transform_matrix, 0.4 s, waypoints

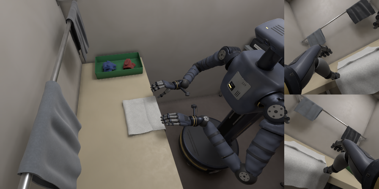R 546 -147 866, 85 20 -49, 50 2 87, 79, tips 14 -1 125, 21 93 125, 4 93 125, -13 94 122, -27 91 108. L 534 72 865, 86 -11 -49, -50 -3 -87, 78, tips 15 0 124, 21 -93 125, 4 -93 125, -13 -94 122, -28 -95 107. Base. Camera 741 494 1636, -10 -64 -76, -99 14 0
right matrix: -0.185 0.498 0.847 0.546 0.980 0.024 0.199 -0.147 0.079 0.867 -0.492 0.866; gripper: 0.079; thumb: 0.014 -0.001 0.125; index: 0.021 0.093 0.125; middle: 0.004 0.093 0.125; ring: -0.013 0.094 0.122; little: -0.027 0.091 0.108
left matrix: -0.083 -0.496 0.864 0.534 -0.993 -0.029 -0.112 0.072 0.081 -0.868 -0.490 0.865; gripper: 0.078; thumb: 0.015 0.000 0.124; index: 0.021 -0.093 0.125; middle: 0.004 -0.093 0.125; ring: -0.013 -0.094 0.122; little: -0.028 -0.095 0.107
base: 0.000 0.000 0.000

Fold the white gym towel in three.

right matrix: -0.205 0.087 0.975 0.479 0.979 0.001 0.206 -0.154 0.017 0.996 -0.085 0.810; thumb: 0.014 0.000 0.125; index: 0.021 0.094 0.125; middle: 0.004 0.094 0.125; little: -0.028 0.095 0.107
left matrix: -0.102 -0.083 0.991 0.467 -0.995 -0.004 -0.103 0.064 0.012 -0.997 -0.082 0.811; thumb: 0.015 0.001 0.124; little: -0.027 -0.095 0.107
